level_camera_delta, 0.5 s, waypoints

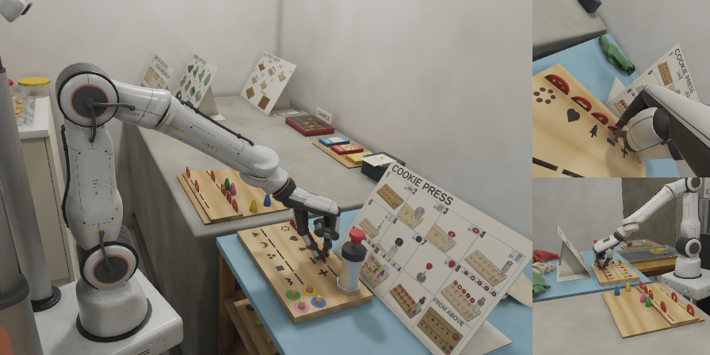R 181 652 921, 22 94 -27, 94 -12 32, 0, tips 21 56 177, 23 78 179, 9 64 89, -14 61 80, -31 59 72. Base. Camera 1520, 2 44 90, 100 -6 0

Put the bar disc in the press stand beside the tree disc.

R500500500500500500511t500486499i499509500m499497513r500498508l501497510 B500500500
